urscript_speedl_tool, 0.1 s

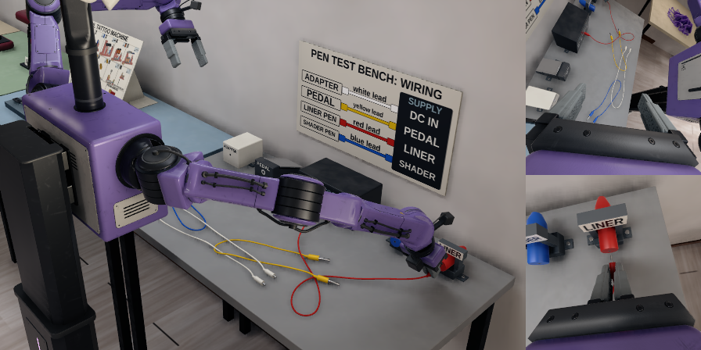R 415 971 1252, 39 84 37, 68 0 -73, 10. L -207 616 1747, 36 74 -57, -65 -24 -72, 94. Base. Camera 1023, 0 49 87, 100 0 0

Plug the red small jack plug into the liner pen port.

speedl(in_tool([0.017, -0.001, 0.012, 0.00, 0.00, 0.00]), a=5) # right
rq_move(255) # right
speedl(in_tool([0.000, 0.000, 0.000, 0.00, 0.00, 0.00]), a=5) # left
rq_move(0) # left
set_base([0.000, 0.000, 0.00])
